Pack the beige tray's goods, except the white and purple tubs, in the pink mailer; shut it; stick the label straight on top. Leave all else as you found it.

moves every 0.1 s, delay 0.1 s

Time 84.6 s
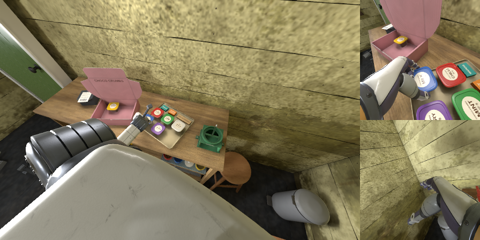C554 R637586218525536590594467487096t515488623i521606624m504606625r487607622l472604602e533617157 L440664373527588539582500443052t515498625i515407626m506456564r490459557l479460552e409618266 E536554

L491462506500497500500i501510501m500499499r499499499e491495510
L482470512500494500500e495497514
L472481520500490500500e499499517
L464492526500486500500e503500521
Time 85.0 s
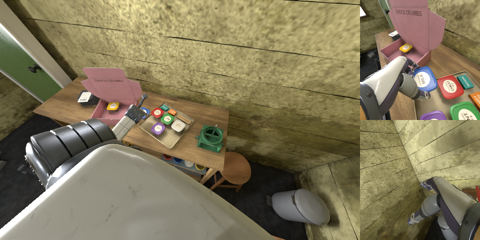C554 R637585218525536590594467487096t515488623i521606624m504606625r487607622l472604602e533617157 L433649378523588541587500451053t515499625i515407626m506455563r490458556l478459551e406616272 E536554

L458497530500484500500e505501525
L457499531500484500500e506501527
L458500530500484501500e506500529
L458499530500483501500e507498531
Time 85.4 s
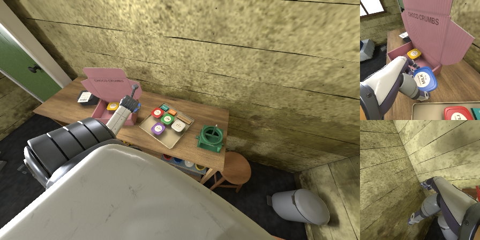C554 R637585218525536590594467487096t515488623i521606624m504606625r487607622l472604602e533617157 L415648391513588545596500472053t515498625i515407626m506455563r490458556l478459551e408616283 E536554

L458500529500484500500e507496532
L461502529500485500500e507495532
L468507526500488501500e507495529
L477513521501491501500e508496524
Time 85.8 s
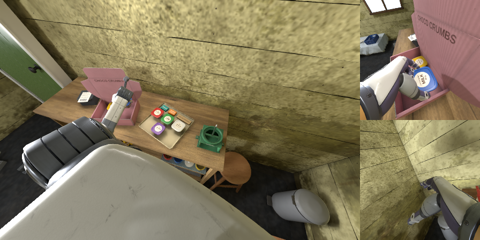C554 R637585218525536590594467487096t515488623i521606624m504606625r487607622l472604602e533617157 L398650403503588547600500493053t515498625i515407626m506455563r490458556l478459551e411614296 E536554

L487520515501494500500
L495526509
L499529505
L500530502
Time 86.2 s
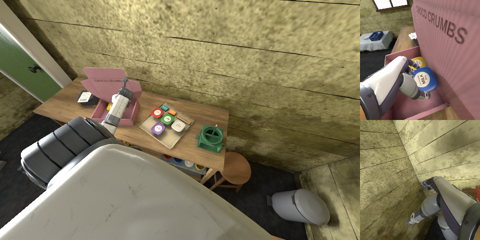C554 R637585218525536590594467487096t515488623i521606624m504606625r487607622l472604602e533617157 L394660408501588547600500498053t515498625i515407626m506455563r490458556l478459551e415614301 E536554

L500527501
L500522500
L501515500
L500509499
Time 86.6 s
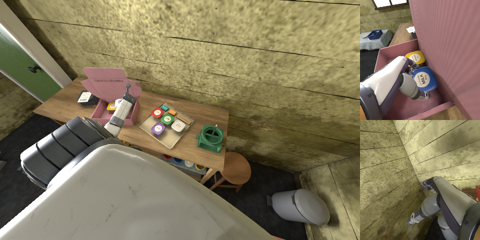C554 R637585218525536590594467487096t515488623i521606624m504606625r487607622l472604602e533617157 L394670408501588547600500498053t515498625i515407626m506455563r490458556l478459551e418616302 E536554

hold
L500501499
hold
hold
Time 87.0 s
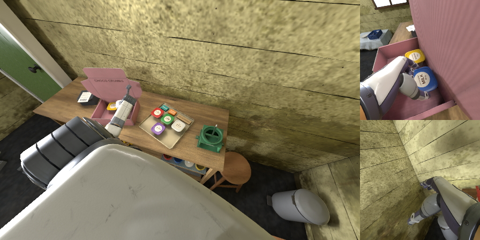C554 R637585218525536590594467487096t515488623i521606624m504606625r487607622l472604602e533617157 L394671408501588548600500498053t515498625i515407626m506455563r490458556l478459551e418616302 E536554

hold
Lt501495500i500505500
Lt499500500i500501500
Lt500502500i500498500
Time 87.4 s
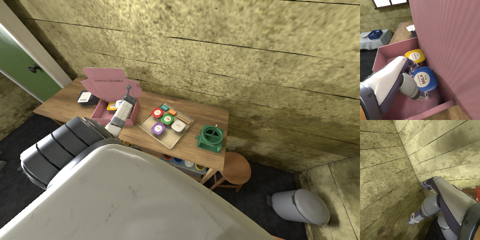C554 R637585218525536590594467487096t515488623i521606624m504606625r487607622l472604602e533617157 L394671408501588548600500498054t515499624i515406626m506455563r490458556l478459551e418616302 E536554

Lt500504500i500496500
hold
Lt500504500i500499500m500501502r500501502l500500502
Lt500503500i500499500m500501506l501502503
Lr500501506l500502505
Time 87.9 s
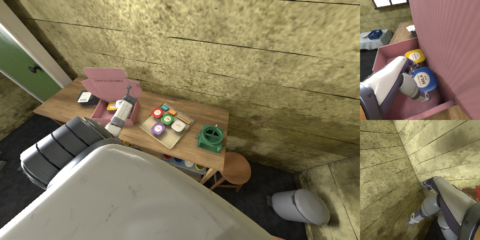C554 R637585218525536590594467487096t515488623i521606624m504606625r487607622l472604602e533617157 L394671408501588548600500498061t515504624i515402626m506456564r490458558l478459552e418616302 E536554

Li500499500m500500506r500501504l500501503
Li500499500m500500506l500500502
L500499500r500500502l501500502
L500496500
